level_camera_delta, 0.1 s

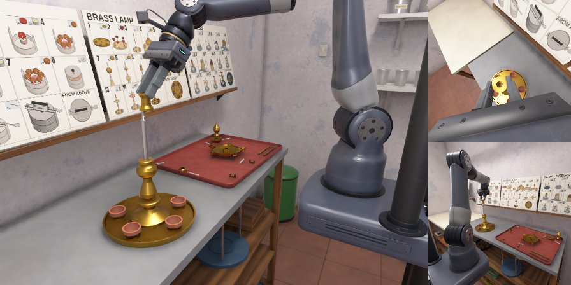R -153 98 667, -45 81 -38, -65 -1 76, 29. Base. Camera 427, 0 31 95, 100 0 0

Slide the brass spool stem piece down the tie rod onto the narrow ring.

R492518493500500500471
